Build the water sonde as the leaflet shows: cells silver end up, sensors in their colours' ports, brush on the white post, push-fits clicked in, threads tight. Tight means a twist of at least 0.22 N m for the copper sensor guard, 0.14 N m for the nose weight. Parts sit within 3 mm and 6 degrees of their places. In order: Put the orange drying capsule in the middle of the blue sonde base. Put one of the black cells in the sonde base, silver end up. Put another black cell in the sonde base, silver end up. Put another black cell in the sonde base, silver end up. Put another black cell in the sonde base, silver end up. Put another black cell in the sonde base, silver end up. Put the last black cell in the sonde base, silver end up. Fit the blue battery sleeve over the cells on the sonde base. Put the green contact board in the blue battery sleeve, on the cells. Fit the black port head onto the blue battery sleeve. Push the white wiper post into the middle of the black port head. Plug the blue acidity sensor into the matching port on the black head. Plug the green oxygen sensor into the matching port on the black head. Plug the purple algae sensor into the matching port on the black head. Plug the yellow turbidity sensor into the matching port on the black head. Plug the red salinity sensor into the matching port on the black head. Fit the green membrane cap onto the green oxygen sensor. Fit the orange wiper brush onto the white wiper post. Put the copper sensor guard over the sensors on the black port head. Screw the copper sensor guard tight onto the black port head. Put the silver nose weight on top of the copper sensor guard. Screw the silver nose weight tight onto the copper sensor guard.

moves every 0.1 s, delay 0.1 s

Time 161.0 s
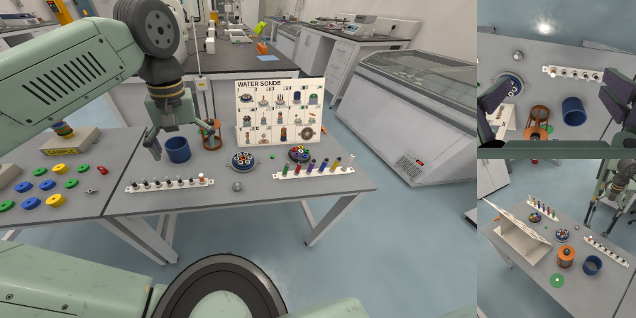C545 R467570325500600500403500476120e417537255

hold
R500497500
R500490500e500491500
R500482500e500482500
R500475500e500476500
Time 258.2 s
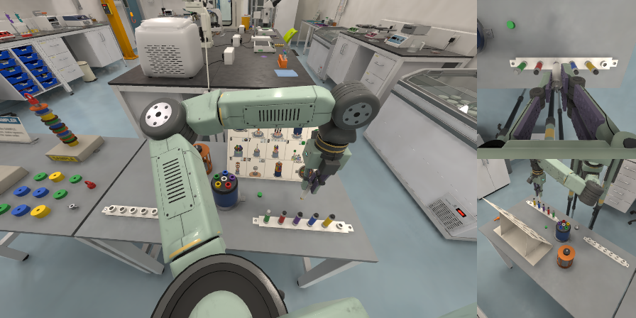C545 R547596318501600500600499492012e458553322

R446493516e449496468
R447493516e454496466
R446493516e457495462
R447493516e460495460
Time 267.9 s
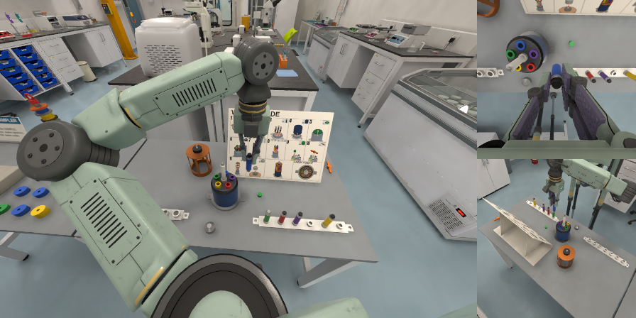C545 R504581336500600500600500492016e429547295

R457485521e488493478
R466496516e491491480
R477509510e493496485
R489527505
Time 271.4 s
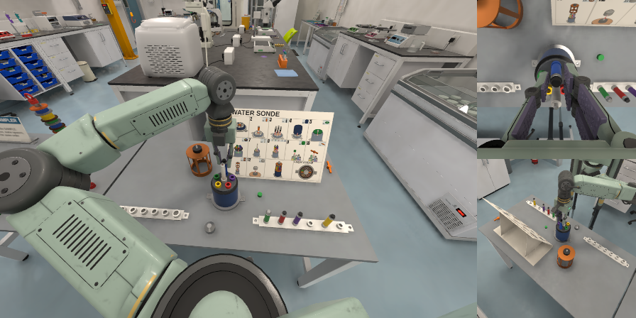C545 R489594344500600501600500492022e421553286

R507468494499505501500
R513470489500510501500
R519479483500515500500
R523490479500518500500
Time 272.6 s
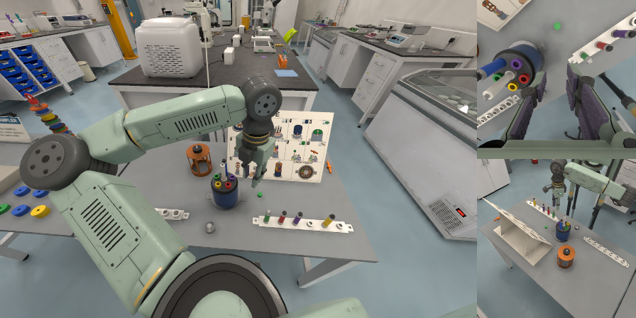C545 R513599322500600500573500431030e428556299

R524530479500519500500
R524530480500519499500
R524530479500519499500
R519527483500515500500
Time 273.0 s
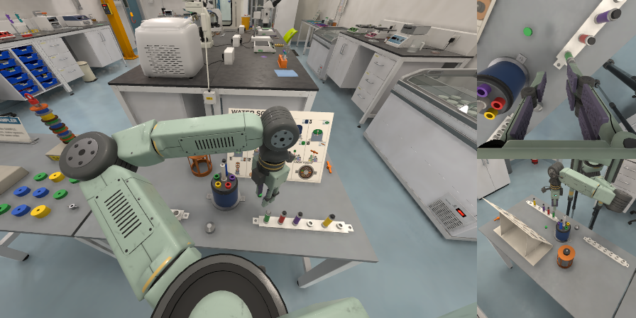C545 R523612314500600500551500414030e434561307

R512524490500510500500
R506517495
hold
R500501500
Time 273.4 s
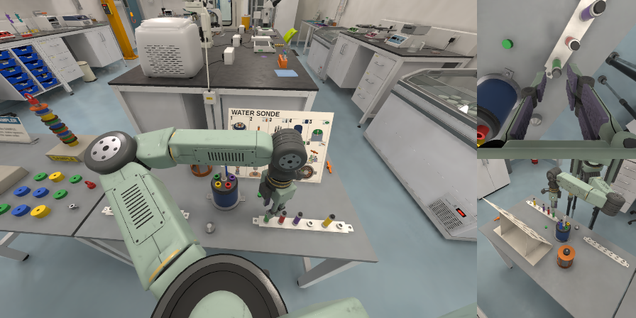C545 R527619311500600500543501410030e437564311

hold
hold
R499507500
R499514500
R499517500500501500500e497512501
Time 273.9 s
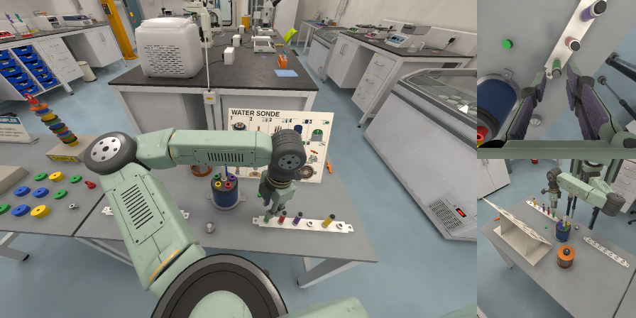C545 R526621311500600500544500410030e436565311

R499515499
R500511499
R500507500
hold
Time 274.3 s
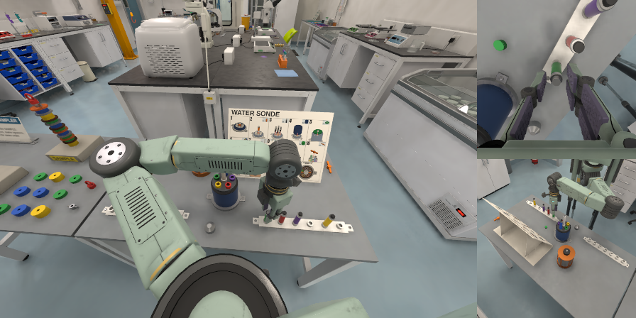C545 R526626311500600500543500410030e436568311

hold
hold
R500500500500500500470
hold
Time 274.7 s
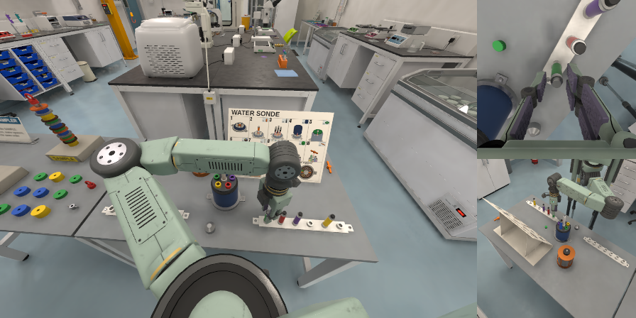C545 R526627311500600500543500410027e436568311

hold
hold
hold
hold
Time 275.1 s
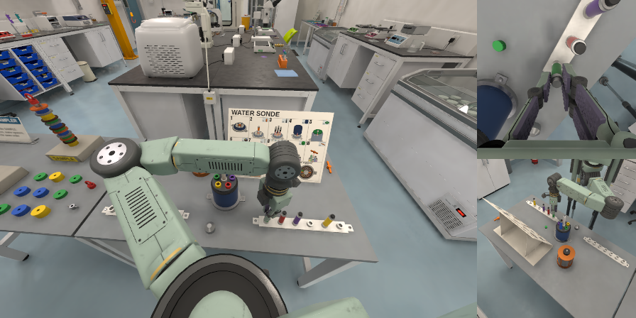C545 R526627311500600500543500410016e436568311

hold
hold
R500494500
R500485500
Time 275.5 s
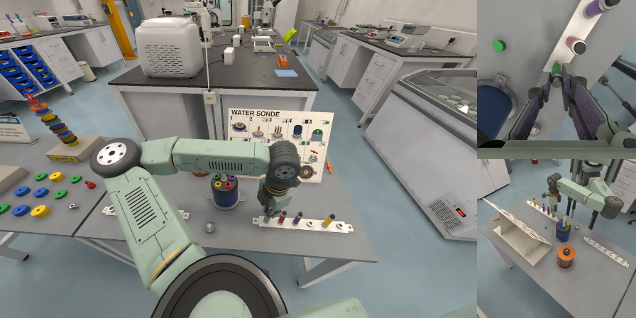C545 R526625310500600500543500410016e436568311

R495472503500502500500
R487461509500507500500
R479455514499512500500
R473454517499515500500e482482475
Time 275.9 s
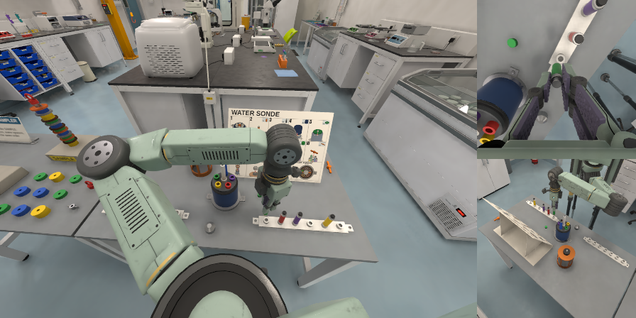C545 R520609314501600500532500405016e432564306

R470455518500516500500e482471468
R469455519500517501500e483470468
R470455519500517501500e489473472
R471456519500516501500e492478477
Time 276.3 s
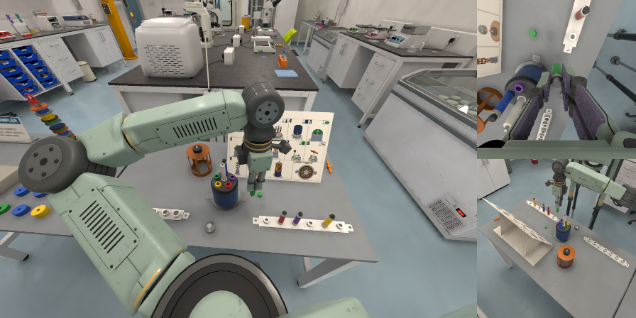C545 R509593321501600500511500401016e426553294

R470456519500516500500e495478477
R470455519500517500500e497479480
R470460519500517501500e499486487
R469465520500518501500e499485487
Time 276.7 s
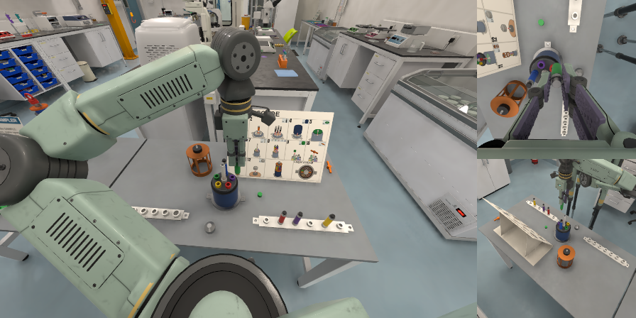C545 R497574329501600500488500401016e424545286

R467479521500518501500e497494490
R466494522501519501500e494500489
R471513518501516500500e492507490
R480528513500511500500e491510490
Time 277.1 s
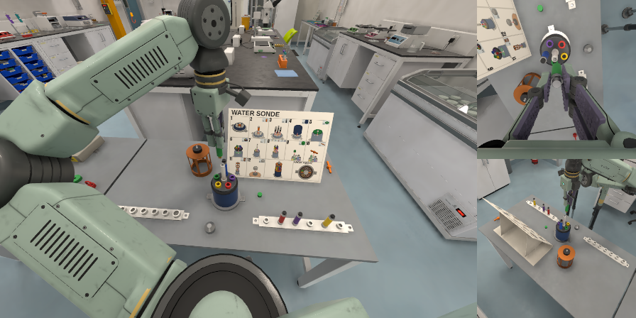C545 R484571337501600500463500407016e422545281

R490540506500506501500e492507489
R497549503e491510490
R500545500e492513494
R500535500
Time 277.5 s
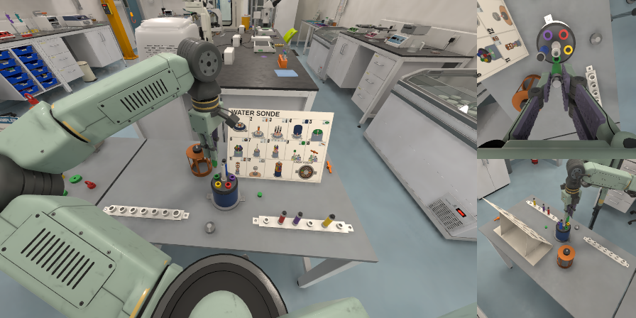C545 R481590339499600500458499409016e419549278

R500519500
R500508500
hold
R500500500
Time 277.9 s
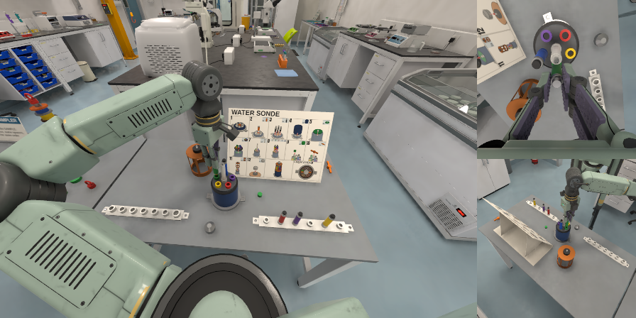C545 R481594339500600500458500409016e418551278

hold
R500502499
R500505499500500499500
R500507500
R500507500
R500506500
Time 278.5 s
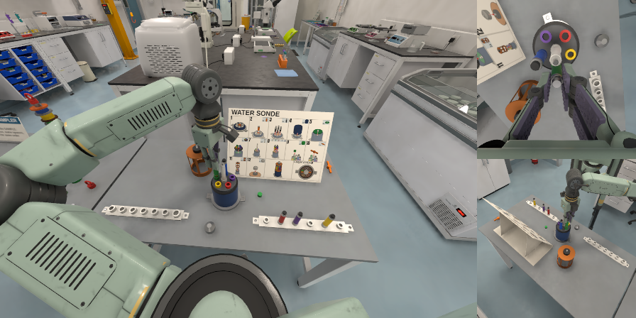C545 R481596339501600500458500409016e417553278

R500507500
R500509500
R500509500
R500508500
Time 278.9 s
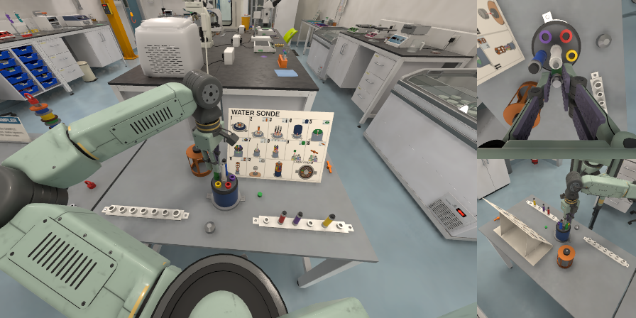C545 R481599339500600500458500409016e416554278

R500511500
R500512500
hold
R501507500
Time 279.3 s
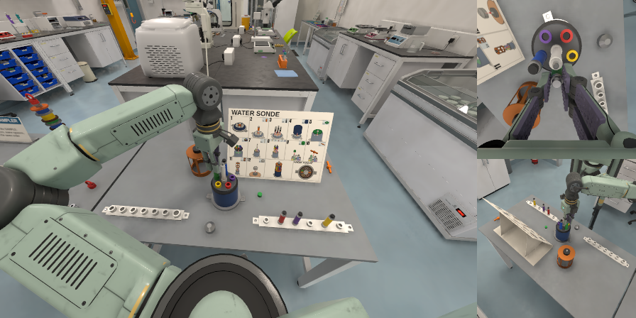C545 R481599340501600501459501409016e416555278

R501501500
R501498499
R500497499
hold
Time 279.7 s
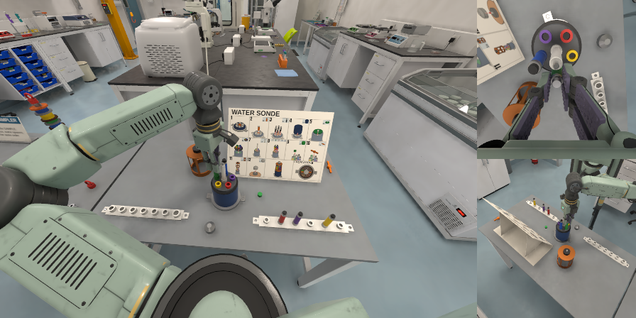C545 R481599339501600500459500409016e416554278

hold
R501497500500500500510
R501497500500500500506
hold
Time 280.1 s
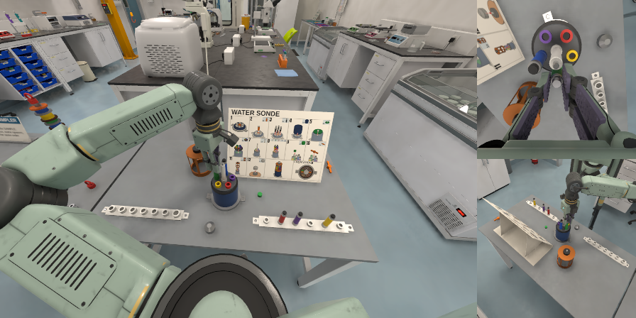C545 R482598339501600501459501409022e417554278

hold
R499496500
R500486499
R503475498
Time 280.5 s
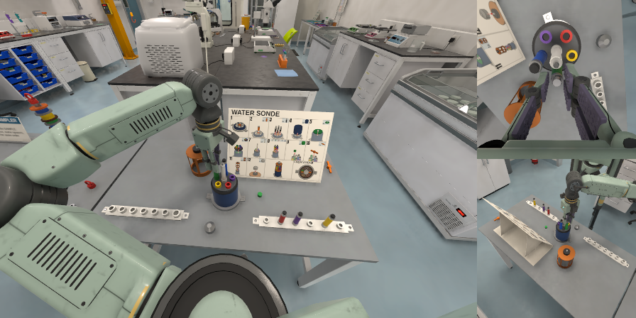C545 R481596339501600500458501409022e417553278

R508467497
R520469492
R535478485
R546493481
